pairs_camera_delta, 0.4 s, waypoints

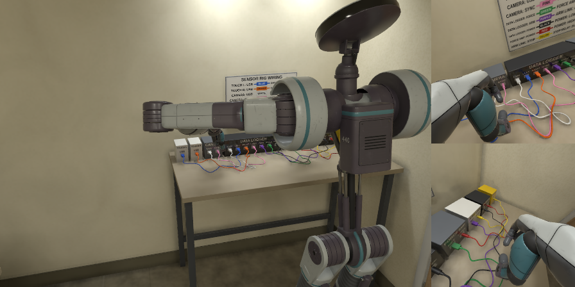R 487 -46 1938, -11 84 53, 98 -1 22, 10, tips 24 36 133, 26 80 135, 8 54 92. L 32 32 1867, 26 87 41, 30 33 -89, 10, tips 24 -36 133, 26 -79 136, 9 -54 93. Base. Camera 817, -2 -93 -36

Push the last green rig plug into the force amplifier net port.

done
